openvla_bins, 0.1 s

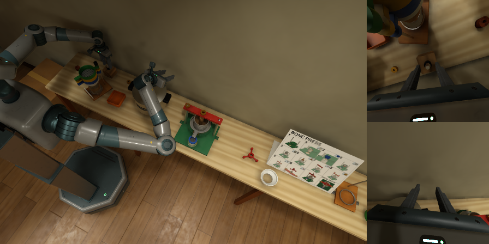R -91 -285 1337, 45 -32 83, 81 53 -23, 53. L -564 -425 1660, -5 46 89, -81 -54 23, 50. Base. Camera 1411, 5 -45 -89

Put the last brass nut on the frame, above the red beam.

128 128 128 128 128 128 106 128 130 132 128 128 128 94 128 128 128
